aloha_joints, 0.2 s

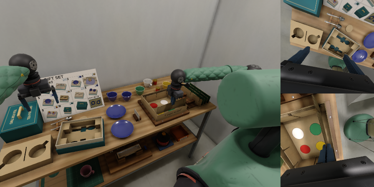R joints 93 62 -90 133 -88 91 -14, 566 -245 131, 0 0 -100, -100 9 0, 2. L joints 119 66 -106 101 -77 98 -146, 735 474 295, 0 0 -100, 0 -100 0, 110. Torso joints 572. Base. Camera 46 355 755, 68 -43 -59, -52 -85 2
[2.069, 1.150, -1.851, 1.763, -1.346, 1.702, -2.541, 1.00, 1.621, 1.084, -1.577, 2.315, -1.537, 1.584, -0.250, 0.02, 0.572, 0.000, 0.000, 0.000]

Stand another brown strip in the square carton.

[2.069, 1.150, -1.851, 1.763, -1.346, 1.702, -2.541, 1.00, 1.613, 1.085, -1.609, 2.317, -1.567, 1.556, -0.249, 0.00, 0.572, 0.000, 0.000, 0.000]
